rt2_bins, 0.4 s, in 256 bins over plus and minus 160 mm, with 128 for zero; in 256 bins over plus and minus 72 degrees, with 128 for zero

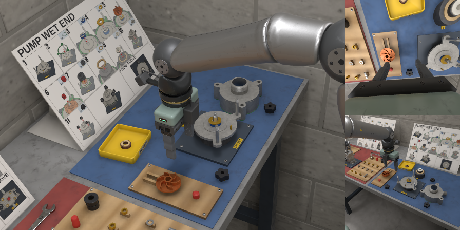R 521 -101 964, 0 -1 -100, -1 -100 1, 72. Camera 71 607 1714, 43 -65 -62, -87 -49 -8

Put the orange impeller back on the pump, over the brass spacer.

0 132 169 97 128 128 128 88
